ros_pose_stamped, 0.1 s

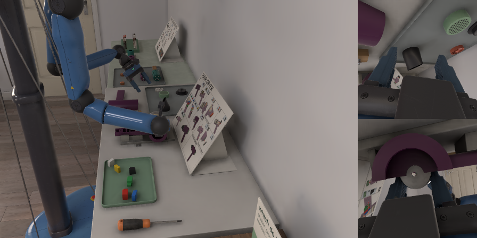R 389 -193 63, 20 84 -50, -97 23 0, 42. L 433 182 99, 48 -37 -80, 87 32 37, 67. Base. Camera 25 -1393 802, 32 81 -49, 93 -36 1
right_pose: {position: {x: 0.3885, y: -0.1928, z: 0.0628}, orientation: {x: -0.536, y: 0.681, z: 0.309, w: 0.391}}
right_gripper: {position: 0.0420}
left_pose: {position: {x: 0.4329, y: 0.1816, z: 0.0993}, orientation: {x: 0.581, y: 0.749, z: 0.000, w: 0.317}}
left_gripper: {position: 0.0669}
base: {forward: 0.0000, left: 0.0000, turn_left: 0.000}

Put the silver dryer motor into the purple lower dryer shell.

right_pose: {position: {x: 0.3882, y: -0.1927, z: 0.0628}, orientation: {x: -0.536, y: 0.681, z: 0.309, w: 0.392}}
right_gripper: {position: 0.0570}
left_pose: {position: {x: 0.4330, y: 0.1817, z: 0.0993}, orientation: {x: 0.581, y: 0.749, z: 0.000, w: 0.318}}
base: {forward: -0.0001, left: 0.0001, turn_left: 0.000}
